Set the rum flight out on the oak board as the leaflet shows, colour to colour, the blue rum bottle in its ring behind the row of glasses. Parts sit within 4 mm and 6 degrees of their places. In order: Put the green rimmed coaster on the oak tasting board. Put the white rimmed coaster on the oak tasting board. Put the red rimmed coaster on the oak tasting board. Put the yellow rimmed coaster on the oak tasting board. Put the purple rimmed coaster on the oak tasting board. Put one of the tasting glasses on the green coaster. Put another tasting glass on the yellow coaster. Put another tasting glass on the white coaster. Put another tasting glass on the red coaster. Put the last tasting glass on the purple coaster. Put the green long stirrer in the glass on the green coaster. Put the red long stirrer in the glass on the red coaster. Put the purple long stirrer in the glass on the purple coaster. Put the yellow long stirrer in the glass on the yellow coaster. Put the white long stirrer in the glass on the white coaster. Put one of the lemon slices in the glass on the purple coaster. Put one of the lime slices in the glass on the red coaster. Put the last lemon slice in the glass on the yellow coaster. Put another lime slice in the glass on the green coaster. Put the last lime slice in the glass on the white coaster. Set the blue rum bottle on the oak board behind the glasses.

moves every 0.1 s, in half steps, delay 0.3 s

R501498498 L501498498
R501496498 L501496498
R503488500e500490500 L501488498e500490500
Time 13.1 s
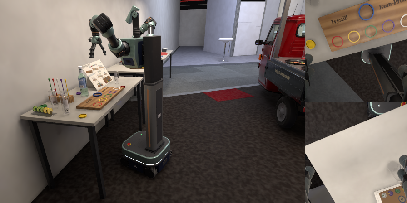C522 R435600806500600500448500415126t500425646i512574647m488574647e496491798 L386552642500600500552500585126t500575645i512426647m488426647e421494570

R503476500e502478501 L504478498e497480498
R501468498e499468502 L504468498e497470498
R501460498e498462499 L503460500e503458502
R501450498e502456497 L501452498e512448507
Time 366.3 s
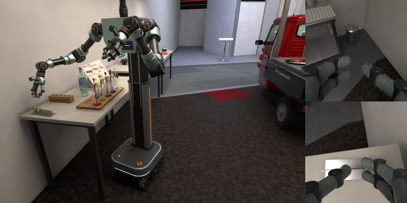C522 R272623587487590458405500532015t500484645i512515646m488516647e335559667 L442534482450564442425500566016t500517645i512484647m488484647e505563544

R499516504
hold
hold
hold
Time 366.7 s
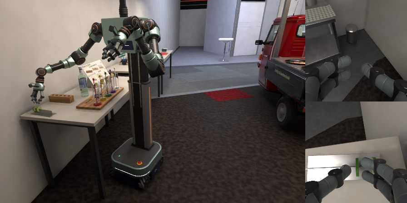C522 R268634589487591460405501532015t500484645i512515646m488516647e336561662 L442534482450564442425500566016t500517645i512484647m488484647e505563544

hold
hold
R503496500
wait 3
R501508506
R500520510
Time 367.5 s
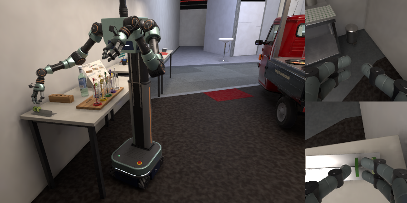C522 R268633589486591460405500532015t500484645i512515646m488516647e336561662 L442534482450564442425500566016t500517645i512484647m488484647e505563544

R502532507
R503538502
R502532501
R502520501
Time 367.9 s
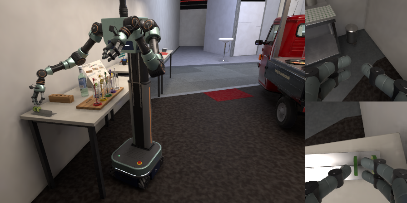C522 R268638590487591460405500532015t500484645i512515646m488516647e337562660 L442534482450564442425500566016t500517645i512484647m488484647e505563544

R504508501
R503500502
hold
Rt500503500i500496500m500495499
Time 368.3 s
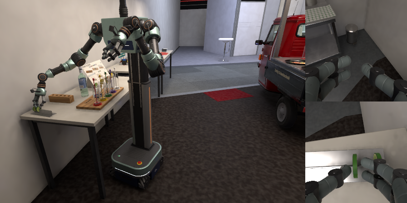C522 R268643590487591460405500532015t500484645i512515646m488516647e338563657 L442534482450564442425500566016t500517645i512484647m488484647e505563544

Rt500504500m500494499
Ri500495500
Rt500504500i500495500m500495500
Rt500504500i500495500m500496500
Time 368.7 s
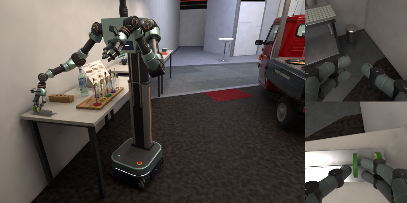C522 R268643590487591460405500532010t500486645i512513646m488513646e338563657 L442534482450564442425500566016t500517645i512484647m488484647e505563544

Rt500504500i500495500m500496500
Rt500501500i500499500m500499500
Rt500503498i500497498m500498499
Rt500505497i500496498m500497498
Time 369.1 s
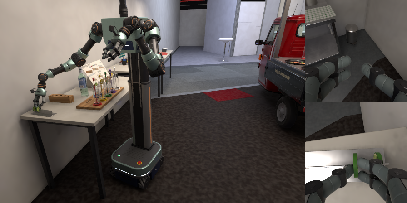C522 R268643590486591460405500532003t500489646i512509647m488509647e338563657 L442534482450564442425500566016t500517645i512484647m488484647e505563544

Rt500506497i500495498m500495498
Rt500506498
hold
hold
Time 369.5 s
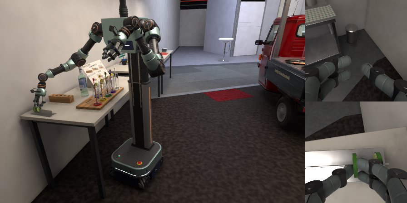C522 R268643590486591460405500532002t500489645i512508646m488509646e338563657 L442534482450564442425500566016t500517645i512484647m488484647e505563544

R502484501
R502470501
R502456501
R504448501
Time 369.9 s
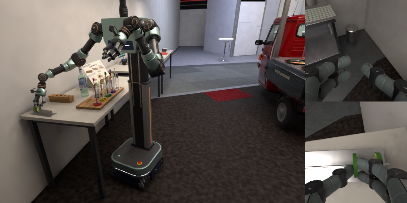C522 R268642590487591460405500532002t500490645i512508647m488509646e337563658 L442534482450564442425500566016t500517645i512484647m488484647e505563544

R514440498
R529434495500498500500
R545426492
R557422489500498500500
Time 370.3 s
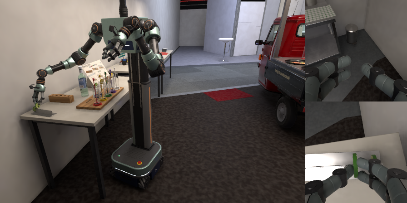C522 R269632590486591460405500532002t500490645i512508647m488509646e336560665 L442534482450564442425500566016t500517645i512484647m488484647e505563544

R568422487501496498500
R577428486
R579438486498496499500
R585444485498496499500
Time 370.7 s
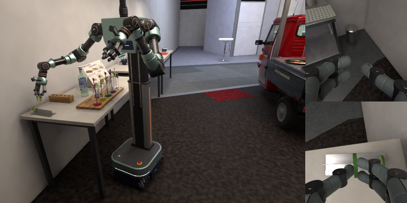C522 R281616587487591460405499530002t500490645i512508647m488509646e334554676 L442534482450564442425500566016t500517645i512484647m488484647e505563544

R588448485500496500500
R591450485500496500500
R589454486498494499500
R587456487498494499500
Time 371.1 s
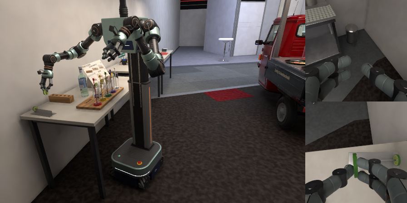C522 R299604584487591460404499528002t500490645i512508647m488509646e332548683 L442534482450564442425500566016t500517645i512484647m488484647e505563544

R577460489501494498500
R564464489
R547474491498498499500
R531482493498498499500
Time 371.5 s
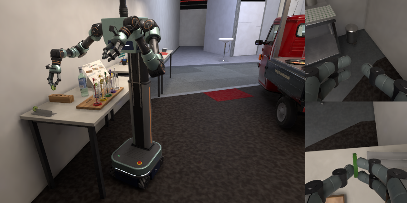C522 R317594581489591459403499524002t500490645i512508647m488509646e333550684 L443534482450564442425500566016t500517645i512484647m488484647e505563544

R516490500500498500500
hold
hold
hold
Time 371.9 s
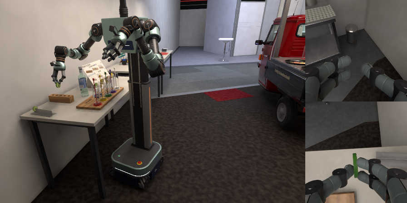C522 R324591579490590459403500523002t500490645i512508647m488509646e336554681 L443534482450564442425500566016t500517645i512484647m488484647e505563544

hold
hold
R503500502
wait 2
R500498503
hold
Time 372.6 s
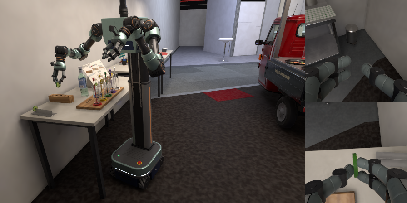C522 R325591579490590459403500523002t500490645i512508647m488509646e336554681 L442534482450564442425500566016t500517645i512484647m488484647e505563544

hold
B495500500
B487499500
B478499500
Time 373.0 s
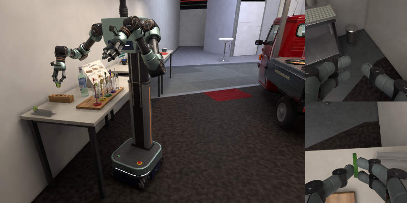C522 R324591579490590459403500523002t500490645i512508647m488509646e336554682 L442534482450564442425500566016t500517645i512484647m488484647e505563544

B469499500
B460499500
B452498500
B446497500
